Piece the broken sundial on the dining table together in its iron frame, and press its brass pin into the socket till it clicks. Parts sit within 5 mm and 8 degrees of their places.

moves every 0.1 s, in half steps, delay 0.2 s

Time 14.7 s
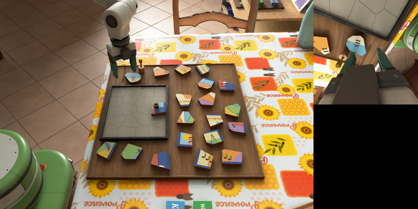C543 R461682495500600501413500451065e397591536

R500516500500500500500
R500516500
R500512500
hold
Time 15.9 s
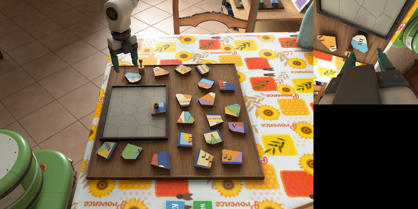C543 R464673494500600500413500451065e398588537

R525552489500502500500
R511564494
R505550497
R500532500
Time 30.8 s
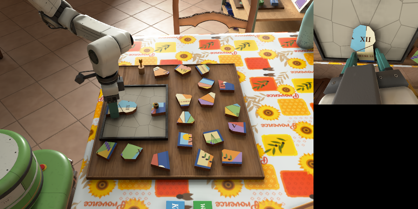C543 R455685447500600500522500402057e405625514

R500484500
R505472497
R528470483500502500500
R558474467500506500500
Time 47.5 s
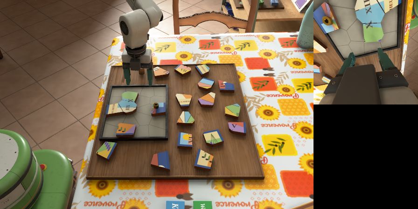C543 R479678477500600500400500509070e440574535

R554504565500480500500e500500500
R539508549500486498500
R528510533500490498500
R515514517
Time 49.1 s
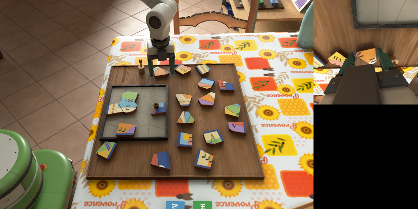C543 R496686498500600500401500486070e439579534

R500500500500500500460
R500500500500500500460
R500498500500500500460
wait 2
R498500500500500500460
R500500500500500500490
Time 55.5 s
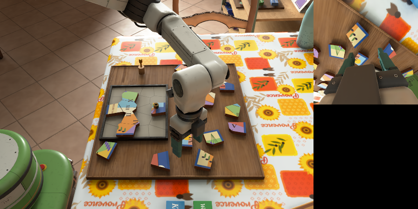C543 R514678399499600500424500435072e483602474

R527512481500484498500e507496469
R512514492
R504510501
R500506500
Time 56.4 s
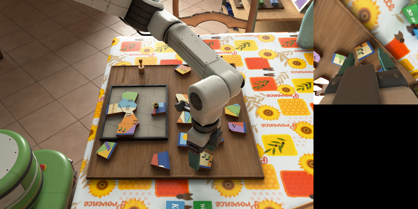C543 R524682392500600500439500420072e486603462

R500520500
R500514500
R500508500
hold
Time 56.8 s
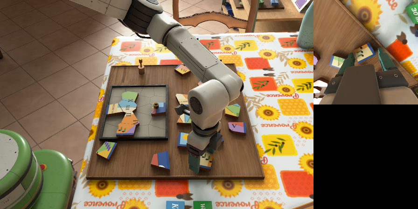C543 R524685392500600500439500420072e485604462

hold
R500500500500500500460
R500500500500500500460
R500500500500500500460
hold
R498498500500500500460
R498498500500500500460
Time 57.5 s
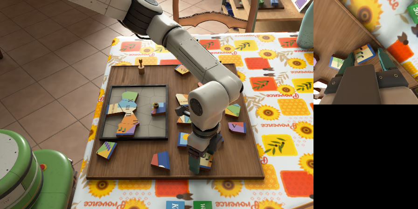C543 R524686392500600500439500420072e485605461

R500496502500500500490
R500482502500500500490
R496464501498500500490
R476456509498498500500
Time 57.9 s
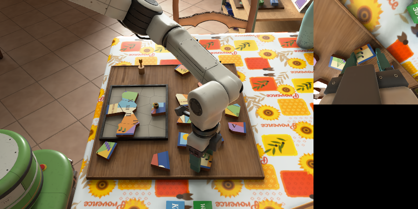C543 R524686392500600500439500420059e485605461

R450458522500496500500e495490550
R425472533502492500500e484500564
R408484540502490502500e473512570
R397494543500490502500e463520570
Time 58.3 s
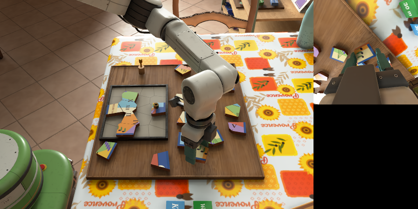C543 R519678395501600499441500420059e484603469

R397498543500490500500e459518567
R397500543502488500500e456520560
R397500543502488502500e455520558
R396500545500490502500e451518555
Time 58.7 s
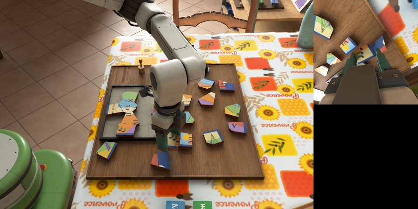C543 R499676404501600499447500415059e477606483

R398500546500490502500e449514555
R397500543502488502500e451514549
R399502542502488500500e452512545
R410504538500490500500
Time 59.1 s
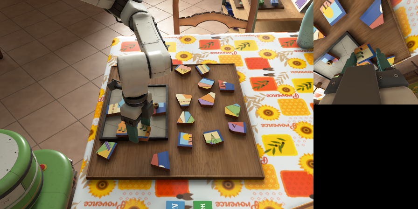C543 R477676414500600499454500411059e467610496

R423506533500492500500
R444510523
R462512516502496502500
R480514508
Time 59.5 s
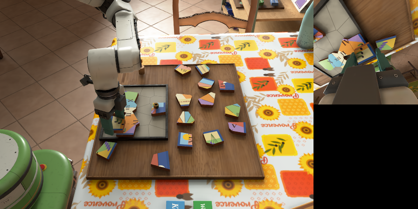C543 R458677422501600499461500408059e457612505

R493514503500500500500
hold
hold
hold
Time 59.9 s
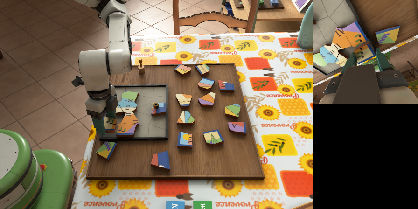C543 R453680424500600500462500407059e454613507

R502502500
R502506500
R502512498
R500516498
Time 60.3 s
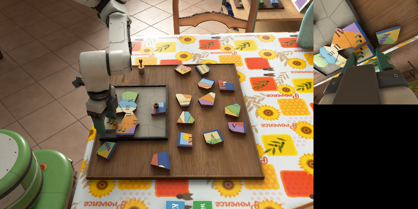C543 R453681424500600500462500408059e454613507

R500518500
R500516502
R500508500
hold
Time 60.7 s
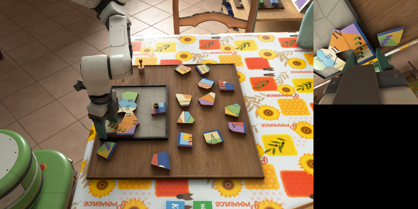C543 R453684424500600500462500408059e454614506

hold
R500500500500500500510
R500500500500500500509
hold
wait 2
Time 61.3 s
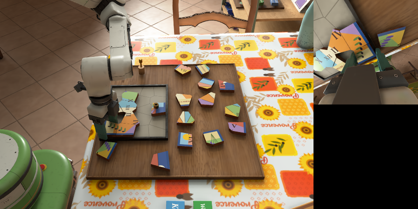C543 R453685424500600500462500408059e453614506

hold
R500492500
R500478500
R504470482500504500500
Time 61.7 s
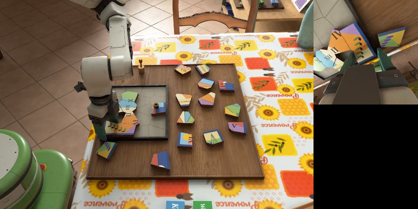C543 R453685424500600500462500408068e453614506

R510470455500510500500
R513478431500514500500
R515490421500516500500
R515502428500516500500
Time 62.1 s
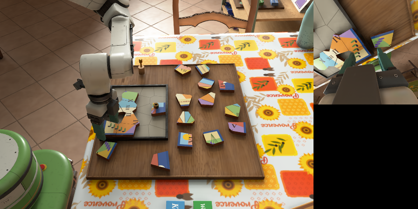C543 R454679418500600500458500409068e457615503

R512510445500512500500
R507514467500506500500
R503516486
R500512498
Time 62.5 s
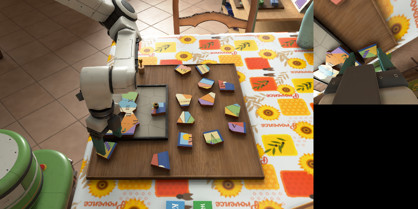C543 R457680404499600500449500414068e464619488

R500506500
hold
hold
hold
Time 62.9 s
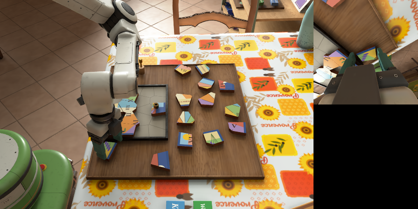C543 R457682403500600500449500414068e464620486

R500510502
R502518502
R500520500
R500516500
R500510500
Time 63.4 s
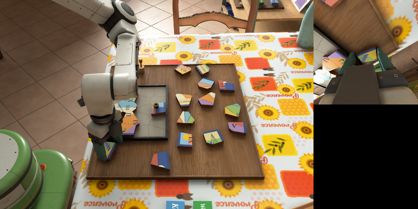C543 R457684404500600500449500414068e463621486

hold
hold
hold
R500498500500500500460
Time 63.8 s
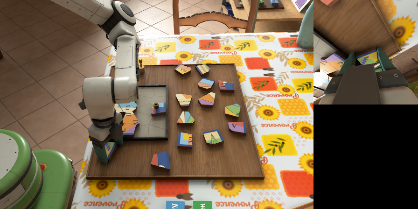C543 R457686403500600500449500414068e463621486

R500498500500502500460
R500500500500502500460
hold
R500500500500498500460
R500500500500498500490
R500490500500500500490e508492502
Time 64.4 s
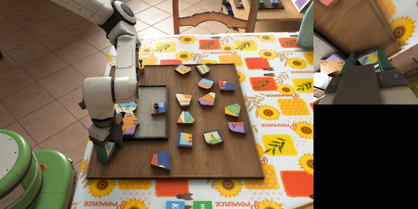C543 R457686403500600500448500415063e463621486

R500472500500500500490
R501458513500492500500
R505458536500476500500
R508466559500458500500
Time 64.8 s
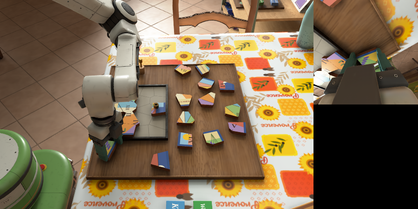C543 R458684403500600500448500414062e464620486

R512478576500446500500
R514490587500438500500
R513496591500434500500
R513500591502434500500
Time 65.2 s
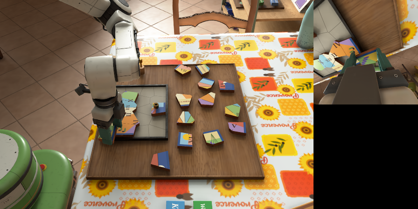C543 R459677415500600500474500403062e457618498

R516500589502436500500
R515500591500436500500
R513498591500436500500e414484549
R513498591500436500500e418484538
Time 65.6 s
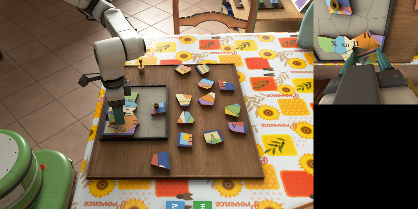C543 R463676434500600500522500402062e439617514

R516500589500436500500
R516500589500436500500
R514500589502436500500
R513502585502440500500
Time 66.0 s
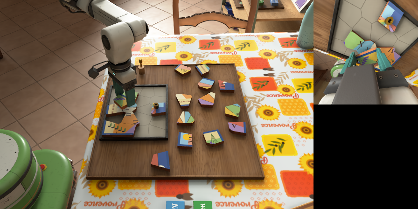C543 R466676453500600499565499424062e420614523

R513506574500446500500
R510508557500458500500
R507508542500470500500
R505512526500482500500
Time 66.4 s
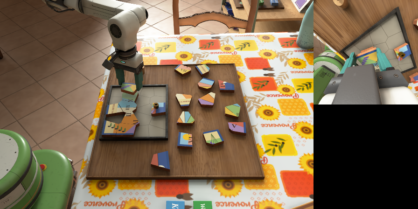C543 R469677471500600500591500459062e406614524

R502514511
R500512502
hold
hold
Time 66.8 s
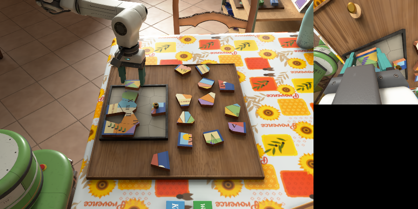C543 R470679477500600499596500474062e401615523

hold
R500502500
R500506500
R500512500
R500516500
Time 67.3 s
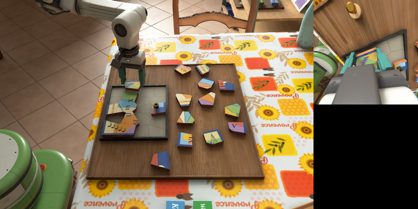C543 R471681478500600500596500473062e401615523

R500518500
R500514498
R500508500
hold
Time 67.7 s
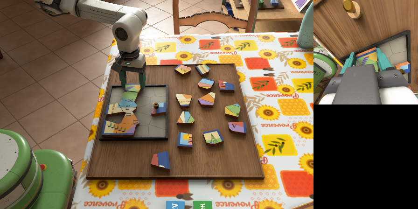C543 R471684478500600500596500473062e401616522

hold
R500502500502500500510
R500502500502500500509
hold
hold
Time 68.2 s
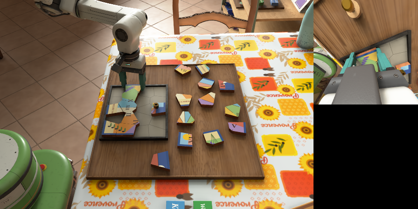C543 R471685477500600500596500473062e401616522

R498500500500500500500
hold
R500492500
R500480500
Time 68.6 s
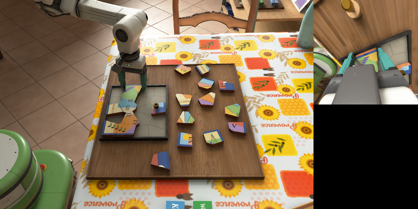C543 R471685477500600500596500473071e401616522

R514470509500506500500
R538470522500516500500e535476520
R562478536500526500500e555470522
R580488546500534500500e567468520
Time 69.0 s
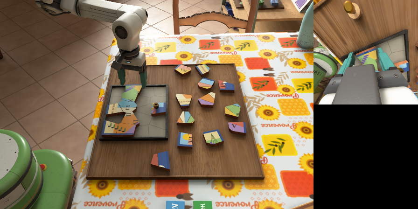C543 R472681478500600500596500472071e402615523

R592494550500538500500e574468516
R595496553500540500500e575468512
R595498553498540498500e574470506
R595500555500540498500e571470501
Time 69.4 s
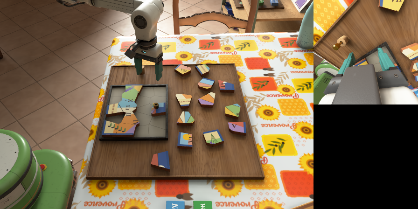C543 R488678487499600500587501450071e416608527

R587502551500538498500e569474494
R577504543500534500500
R560506535500526498500
R542510525500518498500
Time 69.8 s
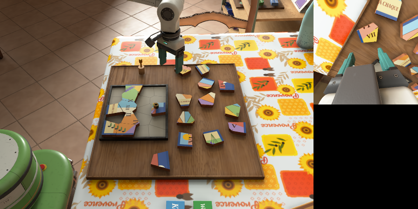C543 R505678497500600500571500430071e432602527

R525512516500512498500
R511514506
R502512502
R498506500
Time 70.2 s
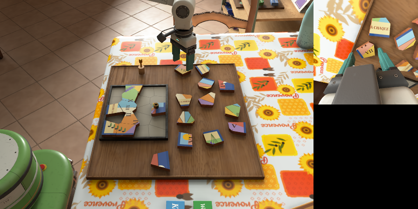C543 R518680504500600500557500418071e440601525

hold
hold
hold
R500510500
R500520500
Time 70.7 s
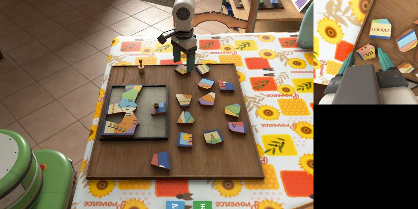C543 R518682504500600500556500417071e440602524

R500522500
R500516500
R498508500
hold
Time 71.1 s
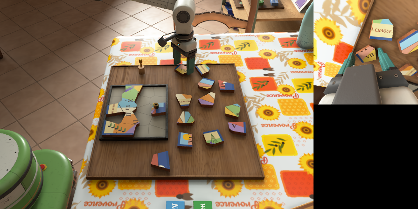C543 R518685504500600500556500417071e441603523

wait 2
R500500500500500500460
R500500500500500500460
R500500500500500500460
R500498500
R500498500500500500460
